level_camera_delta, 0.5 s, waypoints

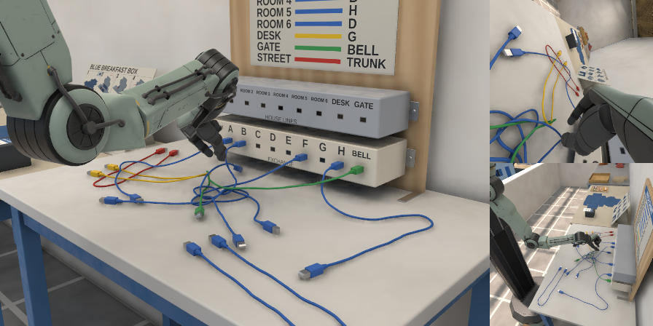R -74 289 1107, 35 83 44, -71 -7 70, 9, tips 19 36 149, 21 75 150, 8 53 90, -13 48 80. Base. Camera 366, 0 27 96, 100 2 0

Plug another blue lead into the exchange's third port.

R509526499500492500494t500506499i500494499m499500500r500500499 B500500500
